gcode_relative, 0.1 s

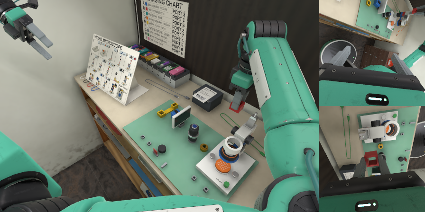R 606 -466 281, 1 -1 -100, -97 26 -1, 32. L 405 145 406, 13 -64 -76, -17 -77 62, 110. Camera 132 -470 651, 62 40 -68, 52 -85 -3

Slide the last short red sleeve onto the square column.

T1 G91 G1 X0.0 Y-15.2 Z8.6 A0.0 B-0.1 C-0.9 S0.8
